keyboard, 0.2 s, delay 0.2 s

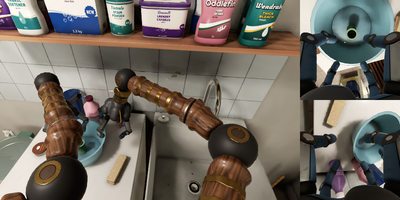R -173 636 525, -30 95 -5, -79 -22 57, 99, tips 0 -60 179, 59 0 179, 0 59 179, -59 0 179. L -375 657 515, 0 100 -1, 95 1 31, 99, tips 0 59 179, 59 0 179, 0 -59 179, -59 0 179. Camera 1740, 1 66 75, 100 -1 0

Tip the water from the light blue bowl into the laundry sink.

R> a10 f13 w5 k1 e1 j1 L> d3 f16 w4
